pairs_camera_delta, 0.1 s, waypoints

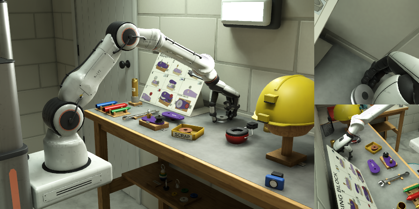R 305 58 1732, 1 97 26, 88 -13 46, 62, tips 21 24 177, 34 107 178, 9 107 178, -14 57 94, -30 56 85. Base. Camera 533, -1 -96 -26

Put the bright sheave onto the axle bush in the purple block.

position x=+0 y=+2 z=+0 rotation rx=-0.1 ry=+0.1 rz=+0.1 grip=-18 thumb thumb_x=+0 thumb_y=+11 thumb_z=+0 index index_x=+0 index_y=-7 index_z=+0 middle middle_x=+0 middle_y=-11 middle_z=+0 ring ring_x=+0 ring_y=+0 ring_z=+0 little little_x=+0 little_y=+0 little_z=+0 | base forward=+0 left=+0 turn_left=+0.0
